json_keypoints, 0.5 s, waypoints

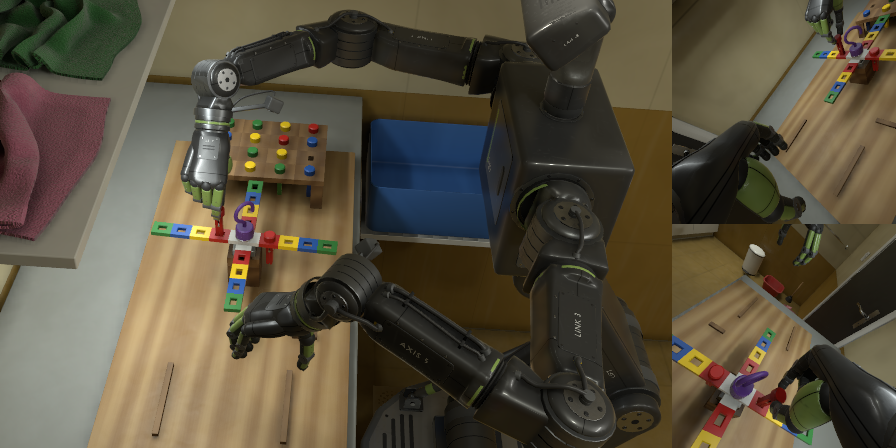R 568 6 179, 0 -2 -100, 5 100 -2, 8, tips 15 30 124, 16 62 125, 7 45 62, -10 43 56, -22 42 51. L 437 355 231, 0 2 -100, -90 44 1, 66, tips 15 -6 124, 21 -87 125, 4 -87 125, -13 -87 121, -27 -87 110. Base. Camera 388 1103 1161, -2 -74 -67, -100 -3 6
{"right": {"points": [568.1, 8.2, 299.3, 567.0, -7.9, 179.6, 568.5, 20.5, 179.1], "thumb": [15.1, 30.3, 124.1], "index": [15.6, 62.2, 125.2], "middle": [6.9, 45.2, 62.4], "ring": [-9.9, 43.1, 55.7], "little": [-21.7, 41.6, 50.9]}, "left": {"points": [436.7, 352.9, 350.6, 398.2, 373.6, 230.9, 475.5, 336.1, 230.4], "thumb": [14.6, -6.5, 124.0], "index": [21.4, -87.2, 125.2], "middle": [3.8, -87.4, 124.9], "ring": [-12.9, -86.7, 121.5], "little": [-26.9, -87.0, 109.8]}, "base": [0.0, 0.0, 0.000]}

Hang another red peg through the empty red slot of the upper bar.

{"right": {"points": [567.1, 8.0, 254.1, 566.3, -3.9, 134.3, 567.3, 16.1, 133.9], "thumb": [16.1, 43.3, 120.4], "index": [17.4, 50.3, 121.3], "middle": [6.9, 45.3, 62.4], "ring": [-10.0, 43.4, 55.4], "little": [-21.1, 40.9, 51.0]}, "left": {"points": [436.7, 352.9, 350.6, 398.2, 373.6, 230.8, 475.5, 336.1, 230.4], "thumb": [15.2, -6.0, 124.6], "index": [21.4, -87.1, 125.2], "middle": [3.8, -87.3, 125.0], "ring": [-12.9, -86.9, 121.5], "little": [-27.2, -89.7, 108.8]}}
